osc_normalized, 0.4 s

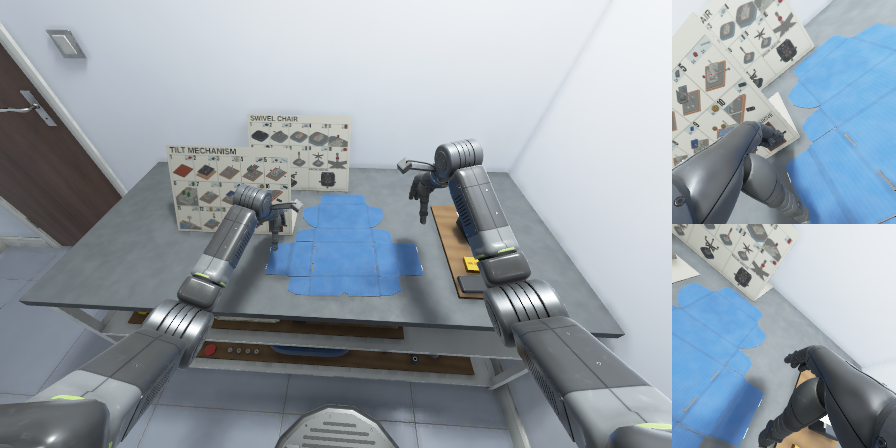R 627 -194 961, -12 0 -99, 99 5 -12, 96, tips 15 -12 123, 21 106 124, 4 106 125, -13 107 122, -28 104 102. L 603 222 844, -12 -1 -99, -99 -6 12, 96, tips 15 12 123, 21 -106 124, 4 -106 125, -13 -107 122, -28 -104 102. Base. Head 4 45. Camera 79 5 1441, 70 5 -72, 6 -100 0

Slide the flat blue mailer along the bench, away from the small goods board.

[-0.006, -0.007, -0.449, 0.000, 0.000, 0.000, -1.00, 0.000, 0.000, 0.000, 0.000, 0.000, 0.000, 0.000, 0.000, 0.000, 0.000, 0.000, 0.000, 0.000, 0.000, 0.000, -0.007, -0.016, 0.006, 0.000, 0.000, 0.000, -1.00, 0.000, 0.000, 0.000, 0.000, 0.000, 0.000, 0.000, 0.000, 0.000, 0.000, 0.000, 0.000, 0.000, 0.000, 0.000, 0.000, 0.000, 0.000, 0.000, 0.000]
